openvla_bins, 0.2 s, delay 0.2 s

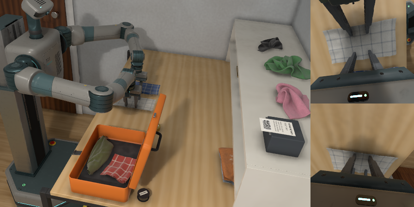R -143 7 1812, 0 60 80, -98 -16 11, 48. L -127 -41 1885, -9 90 42, -98 -16 12, 48. Base. Camera 1068, 6 -82 -57

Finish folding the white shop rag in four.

128 129 129 128 127 128 55 127 128 128 128 128 128 55 128 128 128
